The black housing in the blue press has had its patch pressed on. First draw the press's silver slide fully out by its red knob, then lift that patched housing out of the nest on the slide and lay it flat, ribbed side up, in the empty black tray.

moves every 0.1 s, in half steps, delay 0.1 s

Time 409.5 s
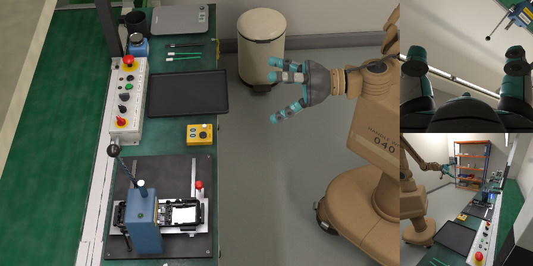C551 R528704448400507507493500400133t500420620i570540620m430540620e641630483

hold
R497506499496502500500t500504500i497498500m503498500
R495514498487504499500t500507500i494496500m506496500
R490524497477508496500t500510500i492495500m508495500
R487534499467510493500t500511499i491495499m509495499
R482542498460512492500t500511499i491495499m509495499
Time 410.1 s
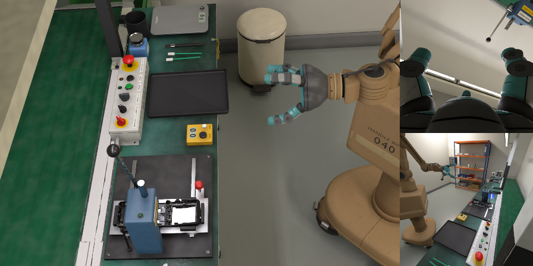C551 R526709448401511510488484402119t500430620i561535620m439535620e636630479

R480546497454516492500t500511499i491495499m509495499
R479548495452518491500t500511500i491495500m509495500
R481546494451516489500t500511500i490494500m510494500
R481544496451516489500t500511500i490494500m510494500
R482544498451516489500t500511500i490494500m510494500
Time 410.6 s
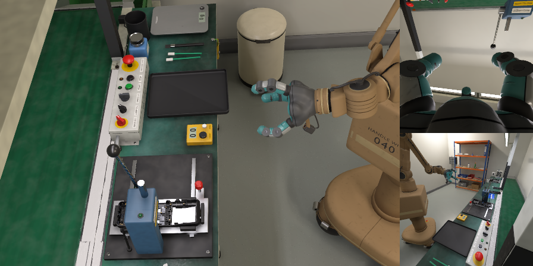C551 R521722447405524517472445421088t500447619i547527620m453527620e626634472

R481544496452516491500t500512500i490494500m510494500
R481542496450516491500t500512500i490494500m510494500
R483542496449516489500t500512500i490494500m510494500
R484540497451516489500t500508500i490494500m510494500
R482540498452516491500t500507498i490494497m510494497
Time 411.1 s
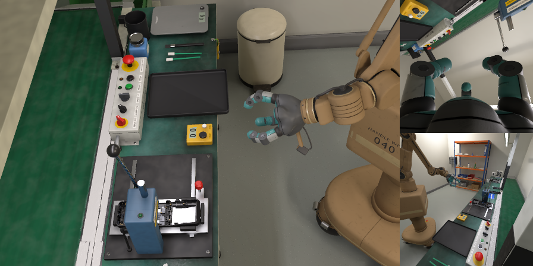C551 R516733446410540516457419459056t500463619i534520620m466520620e619637470

R482540498452516491500t500501500i499500500m501500500
R481542496451516489500t500502500i499499500m501499500
R481542496449516489500t500503500i495497499m504497499
R480542497450516491500t500513494i483490490m517490490
R480540497452516491500t500500501i499500501m501499501
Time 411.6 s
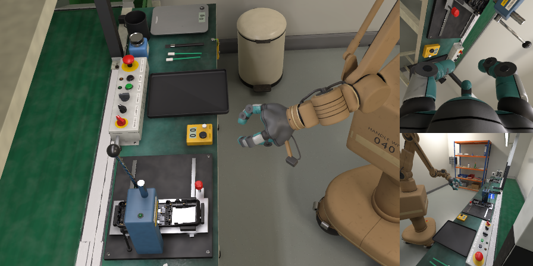C551 R511745445415552508448415506038t500470618i525515617m474515617e611640468

R481542496452516491500t500505498i494497497m506497497
R480542497449516489500t500494503i508504504m493504504
R478544498449516489500m494503503
R478544498452516491500
R477544496454514492500
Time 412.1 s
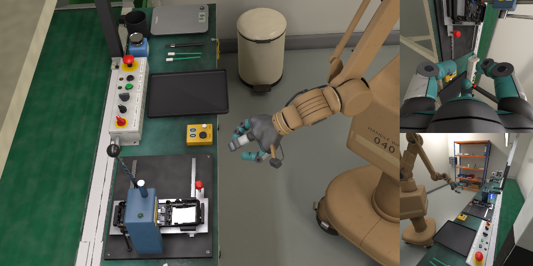C551 R505757444420560495446432551043t500468619i527516619m473516619e600646468

R476542494454514492500
R479538495459512492500
R481534496466510494500
R480530497476508494500
R474530495486504497500
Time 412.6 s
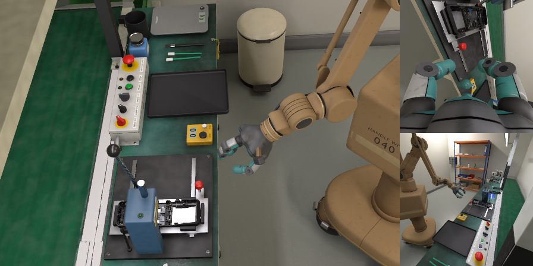C551 R499767443422560483450457576045t500467619i529517619m471517620e590654469

R481522494493502498500
R491510499
hold
hold
R499502498
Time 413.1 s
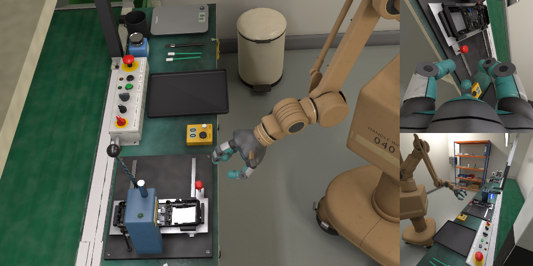C551 R497770442422560481451460577045t500467619i529517619m471517620e587657468

R487510494
R475522490
R461534487
R453540484
R453540484
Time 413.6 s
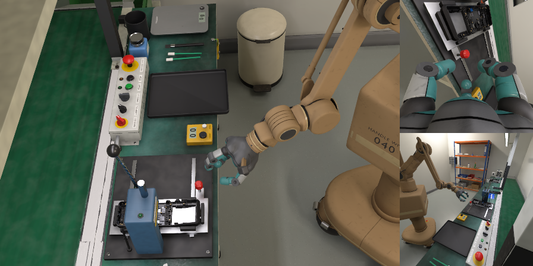C551 R489777440422560481451460577045t500467619i529517619m471517620e581665466

R456536485
R462530489
R469524491
R476518494
R483514496
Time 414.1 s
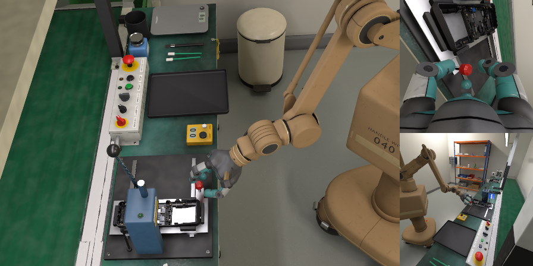C551 R479784437422560481451460577045t500467619i529517619m471517620e575674464

R490508497
hold
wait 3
Rt500501500i499500501m502499500
Rt500505500i496498501m505497500
Rt500508500i493496500m508496500
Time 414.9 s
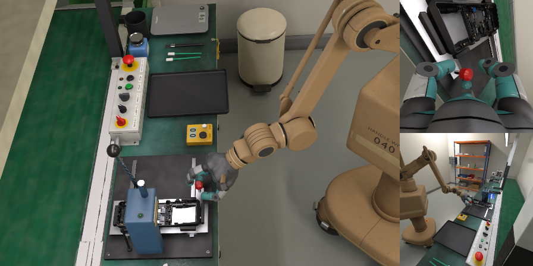C551 R478786436422560481451460577043t500468620i528516620m473516620e574675464

Rt500511500i491495500m510494500
Rt500512500i490494502m511494503
Rt500506500i489494502
Rt500501500i493496502m507496500
Rt500506496i489493494m511493493
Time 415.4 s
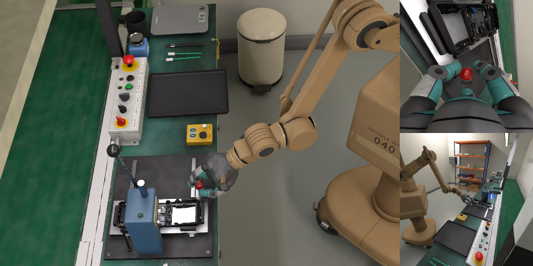C551 R478785436422560481451460577024t500478621i520511625m481511625e574675464

Rt500516489i478487479m524486480
Rt500524481i470483464m532482465
Rt500525480i469482461m533481461
Rt500524480i470482461m533480460
Ri470483462
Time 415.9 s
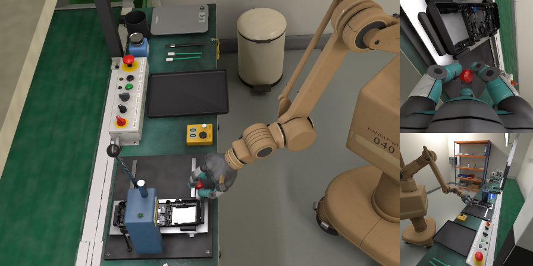C551 R477786436423561481450461577019t500480619i517510622m482510623e574676464

hold
hold
R506494515
R506494528
R505494547
R506494562
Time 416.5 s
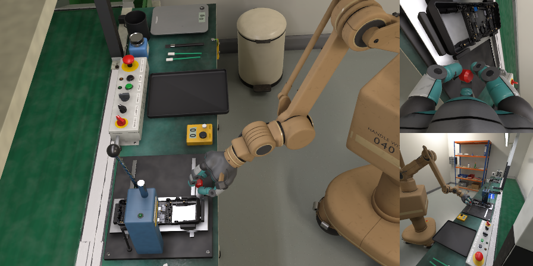C551 R477786440423561481450461577019t500480619i517510622m482510623e574675467

R506494573
R505494575
R506494573
R507494568t500523481m533480459
R507494557
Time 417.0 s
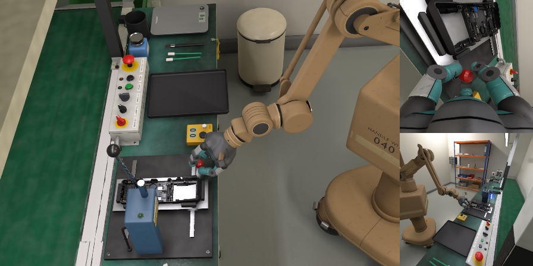C551 R478786458423561481450461577019t500480619i517510622m482510623e572674477

R507494547m533480460
R506494532m533479460
R507494523i471482462m533479460
Ri471482462m533479460
Ri471482462m533479460
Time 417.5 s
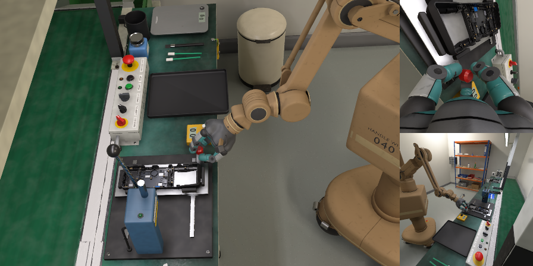C551 R478786466423561481450461577019t500480619i517510621m483510623e572673481

Ri471482462m533479460
Ri471482462m533479460
R507494506t500518487i475485473m528482472
R506494504t500507496i490494493m511493493
R507494502t500499500i500500499m500500499
R507494502i501500498m499501497
R510492503
